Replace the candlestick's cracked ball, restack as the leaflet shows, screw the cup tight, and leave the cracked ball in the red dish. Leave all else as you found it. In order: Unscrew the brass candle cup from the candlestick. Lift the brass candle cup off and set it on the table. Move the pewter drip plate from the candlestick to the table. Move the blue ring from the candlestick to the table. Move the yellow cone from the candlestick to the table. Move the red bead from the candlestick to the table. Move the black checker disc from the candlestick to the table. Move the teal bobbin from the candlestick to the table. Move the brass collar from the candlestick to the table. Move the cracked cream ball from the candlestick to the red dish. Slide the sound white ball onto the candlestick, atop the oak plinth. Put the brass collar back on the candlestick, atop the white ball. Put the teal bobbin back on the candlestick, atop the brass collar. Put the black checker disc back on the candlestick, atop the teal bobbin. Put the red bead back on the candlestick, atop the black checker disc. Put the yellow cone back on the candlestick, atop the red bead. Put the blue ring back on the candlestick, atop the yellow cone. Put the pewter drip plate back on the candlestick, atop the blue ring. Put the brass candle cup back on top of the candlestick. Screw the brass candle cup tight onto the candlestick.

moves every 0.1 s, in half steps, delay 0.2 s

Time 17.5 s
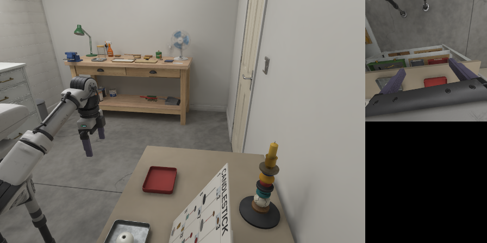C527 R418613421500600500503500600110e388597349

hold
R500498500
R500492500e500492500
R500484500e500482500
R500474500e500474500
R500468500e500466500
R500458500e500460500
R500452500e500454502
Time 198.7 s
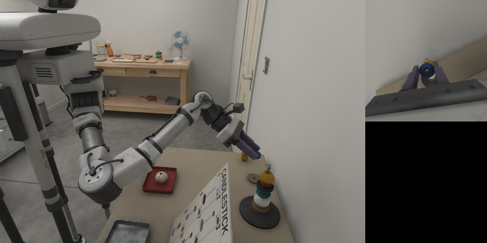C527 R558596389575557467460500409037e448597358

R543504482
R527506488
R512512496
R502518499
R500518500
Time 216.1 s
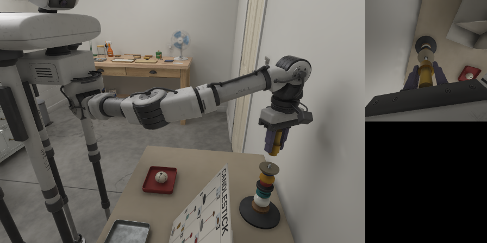C527 R568591384500600500408500461034e481557382

R500534500
R500522500
R499514498
R500512500
hold
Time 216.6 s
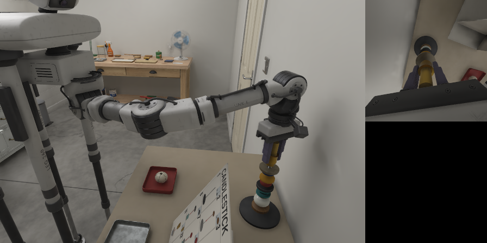C527 R568599384500600500408500461034e480562379

R500504500
hold
hold
R499502498500544500500e496496497
R499502498500590500500
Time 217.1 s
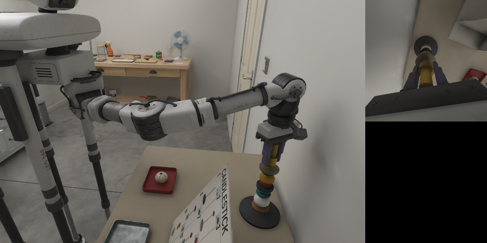C527 R567601384500600500408500461034e480563379

R499502498500616500500
R499502498500620500500e499500498
R499502498500620500500
R499502498499620498500
R499502498500618500500e499502498
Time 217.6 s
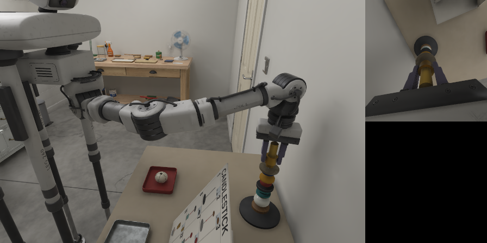C527 R568601384500600501408500539034e480563379

R499502498500618500500
R497502499498620501500
R497502499500620500500e498502496
R497502499500618500500
R497502499500618500500
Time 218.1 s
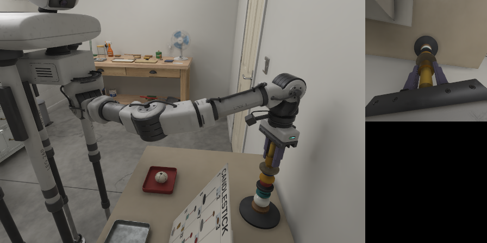C527 R568601384500600501487499599034e480564378

R497502499500620500500e502504499
R497502499500620500500
R498502501501618502500e501498502
R498502501501618502500
R498502501500620500500
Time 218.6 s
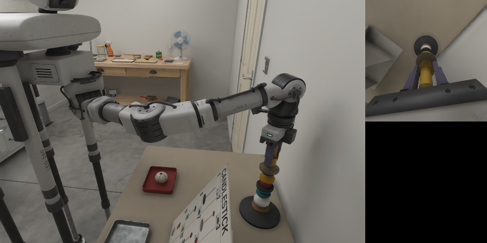C527 R568601384501600500578499562034e480564378

R498502501498612501500e497502499
R498502501500572500500
R498502501500530500500
hold
hold
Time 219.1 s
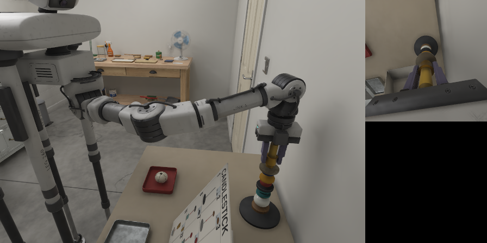C527 R568601384501600501599499484034e480564378

R498502501500498500512
hold
hold
hold
hold
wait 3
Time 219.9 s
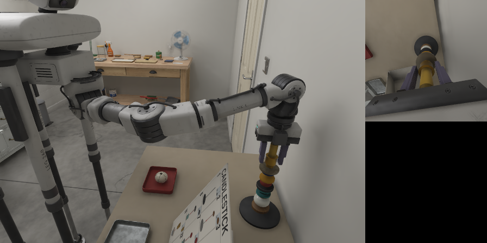C527 R567601384500600500599500483046e480564378

R503500501500492500500
R501500502500454500500
R500500500500412500500
R499500498500386500500e499492498
R500500500500382500500
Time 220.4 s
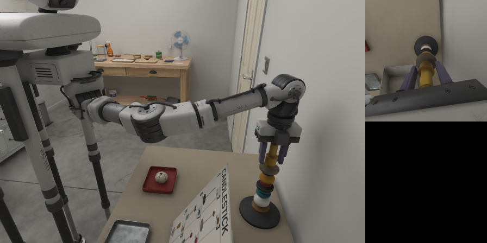C527 R567601384501600500600499504046e480565378

R500498500500380500500
R500500500501380502500
R500500500498382501500e501496502
R500500500500382500500
R500500500500382500500
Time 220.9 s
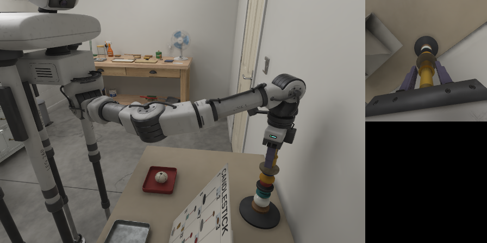C527 R567601384500600501548499588046e480564378

R500500500500380500500e499496498
R500502500500380500500
R500500500500382500500
R500502500500382500500e503498501
R500500500500380500500
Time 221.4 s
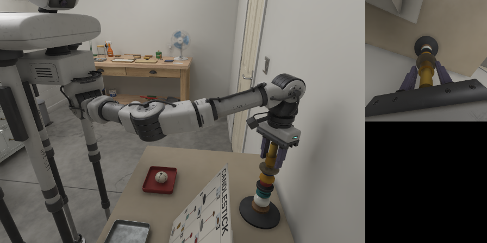C527 R567601384500600501448500585046e480563378

R500498500500380500500
R500500500500382500500e500496500
R500500500500382500500
R500500500500390500500
R500500500500428500500
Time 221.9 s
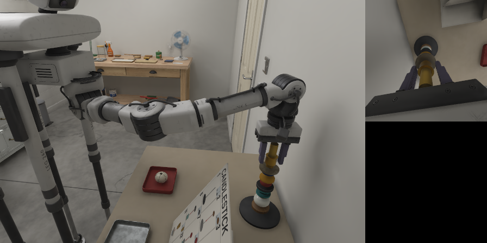C527 R567601384500600501400500499046e480563378

R500500500500470500500
hold
R500500500500500500460
R500500500500500500460
R500500500500500500460
hold
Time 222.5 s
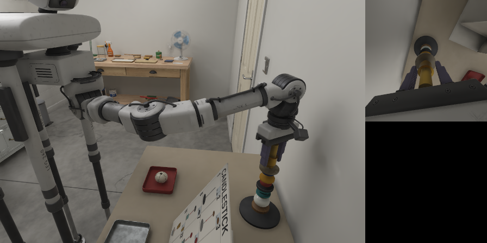C527 R567601384500600501410500457046e480563378

R500500500500500500460
R500500500500500500490
R500500500500508500490
R500500500500546500490e500496500
R500500500500590500500
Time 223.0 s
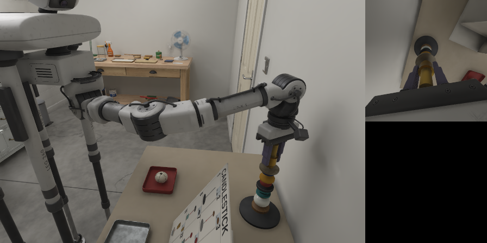C527 R568601384500600501410501457034e480563378

R499500498500614500500
R499500498498618501500e497500499
R500500500498618501500
R500502500500620500500e500500500
R500502500500620500500
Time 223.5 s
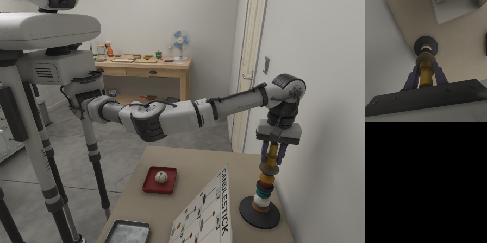C527 R568601384500600500407500537034e480564378

R500502500500618500500e497498499
R500502500500618500500
R500502500500620500500
R500502500500620500500e500504500
R498502501500618500500
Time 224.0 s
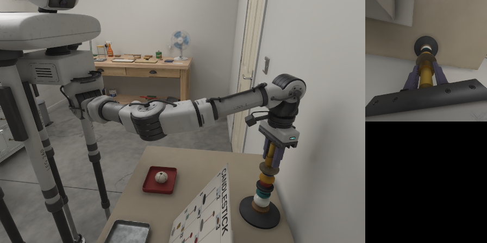C527 R568601384500600501485499599034e480563378

R500502500500618500500
R500502500500620500500e499500498
R500502500500620500500
R500502500498618501500
R498502501498618501500e497502499
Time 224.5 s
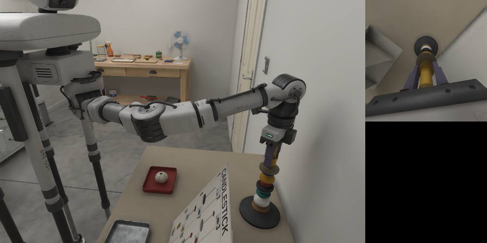C527 R568601384500600501578499563034e480564378

R498502501500612500500
R498502501500574500500
hold
hold
R500502500500500500500
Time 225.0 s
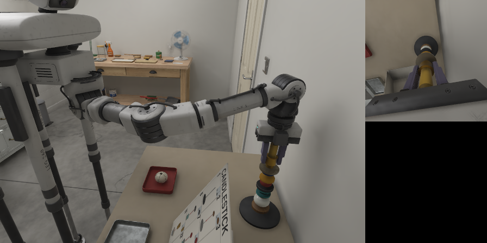C527 R568601384500600500599500484034e480565378

hold
hold
R498502501500500500512
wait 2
R500502500500498500500
hold
R500498500
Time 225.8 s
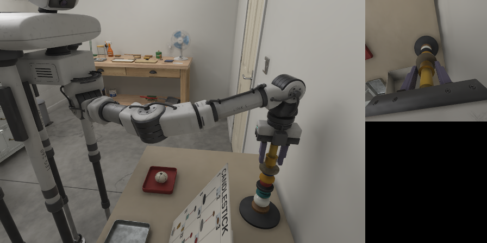C527 R567601384500600500598500483046e480565378

R500498500500474500500
R500498500500430500500
R500500500500396500500e500496500
R500500500500384500500
R500500500500382500500e499490498
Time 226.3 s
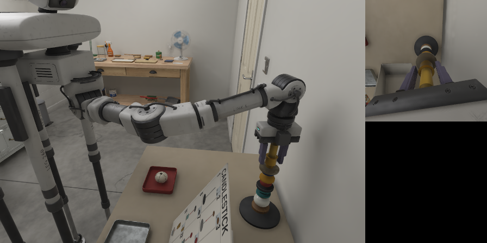C527 R567601384500600500600500504046e480565378

R500500500500380500500
R500500500500380500500
R500502500501382502500
R500500500500382500500e500496500
R500500500500382500500
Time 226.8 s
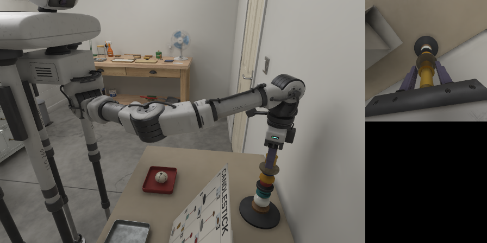C527 R567601384500600501538499592046e480564378

R499498498500380500500
R501500502500380500500e503496501
R500502500500382500500
R500500500500382500500
R500500500500382500500e501498502
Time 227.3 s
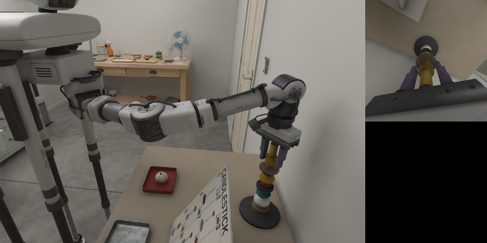C527 R568601384500600501439500580046e480564378

R500500500500380500500
R500500500500380500500
R500498500500382500500e500498500
R500500500500406500500
R500500500500450500500
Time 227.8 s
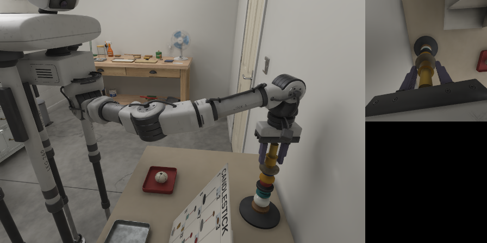C527 R567601384500600501401500488046e480564378

hold
hold
R500500500500500500460
R500500500500500500460
R500500500500500500460
hold
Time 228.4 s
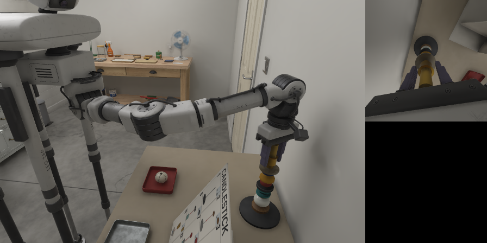C527 R567601384500600501410500457046e480563378

hold
R499500498500500500465
hold
hold
R500500500500526500500
R500500500500570500500e500496500
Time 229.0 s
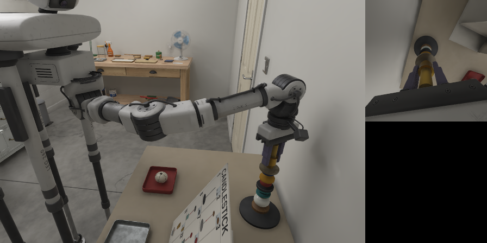C527 R568601384500600501410500457034e480563378

R500500500500604500500
R499500498500616500500
R499500498500620500500e499500498
R499500498498620501500
R499500498498620501500
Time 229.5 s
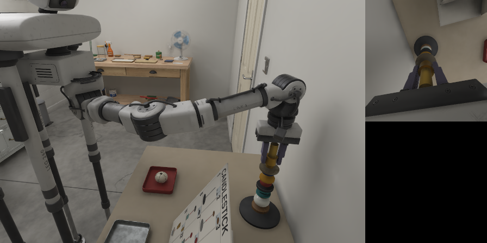C527 R568601384500600501404500527034e480564378

R500500500500618500500e500500500
R500500500499618498500
R500500500499618498500
R497500499500620500500e498502496
R497500499500620500500
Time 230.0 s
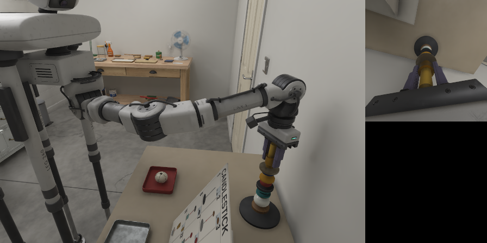C527 R568601384500600501474499597034e480563378

R497500499500620500500
R498500501500618500500e500500500
R498500501500618500500
R498500501500620500500
R498500501500620500500e502502499
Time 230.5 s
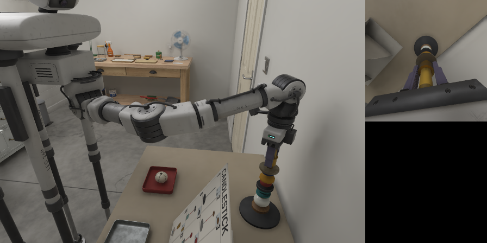C527 R568601384501600501571499571034e480564378

R498500501500618500500
R498500501500594500500
R498500501500550500500
hold
hold
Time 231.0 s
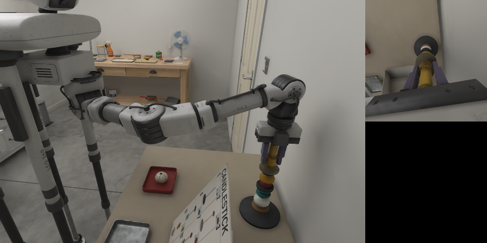C527 R568601384501600501599499485034e480565378

hold
R498500501500500500512
hold
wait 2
R500500500
hold
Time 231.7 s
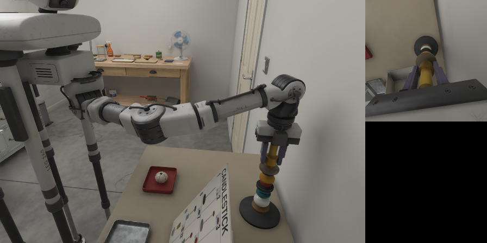C527 R567601384500600501599500483044e480565378

R500502500500474500500e502492499
R500500500500430500500
R500498500500396500500
R500500500500382500500e500496500
R501500502500380500500
